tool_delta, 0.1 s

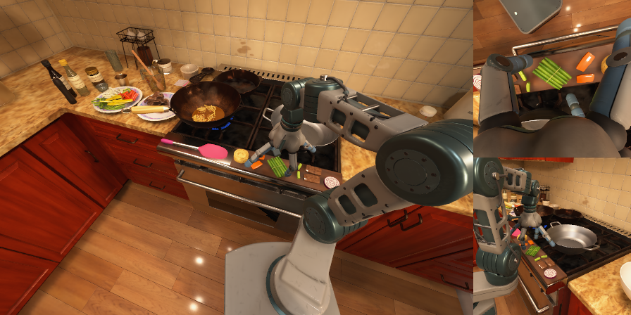R 157 519 413, 0 100 0, -27 0 96, 98, tips 0 -59 158, 124 0 138, 0 58 158, -124 0 138. Base. Camera 1529, 0 78 63, 100 0 0

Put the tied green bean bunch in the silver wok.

R500500500500500500506t500497500i500500500m500504500r500500500 B500500500
